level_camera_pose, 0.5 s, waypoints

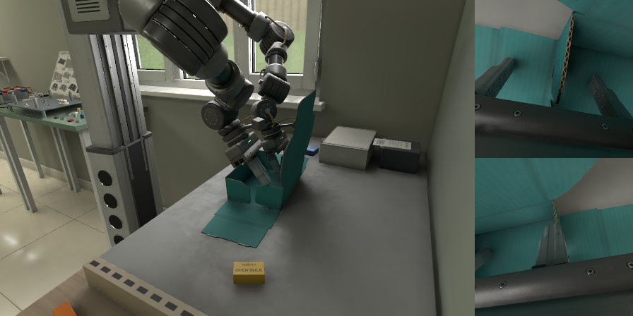R 62 338 653, 53 81 -23, -42 1 -91, 0. L 151 406 855, 35 92 -17, -43 0 -90, 110. Base. Camera 1224, -1 39 92, 100 3 0
R515585413553581477458501409000 L538602464535592483457500410110 B500500500

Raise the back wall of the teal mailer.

R516586413553582477459501409000 L538604464537592483458500409034
